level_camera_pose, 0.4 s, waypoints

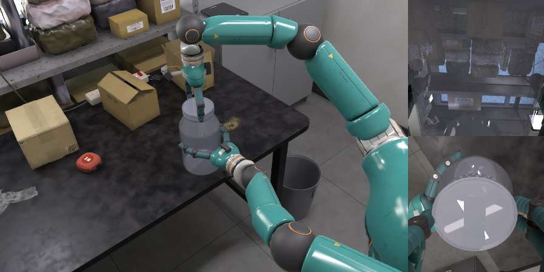R -54 639 870, 0 100 1, -22 -1 97, 83, tips 0 -53 145, 12 46 146, -12 48 146. L -47 755 866, -61 1 79, -79 0 -61, 118, tips 0 70 146, 12 -65 147, -12 -65 147. Camera 872, -3 65 75, 100 5 0
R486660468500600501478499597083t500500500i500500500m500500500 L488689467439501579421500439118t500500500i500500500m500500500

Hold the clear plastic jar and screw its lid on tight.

R487660468501600500564500577068t500525498i500480498m500478498 L488689467439501579421500439103t500485504i500515503m500515503
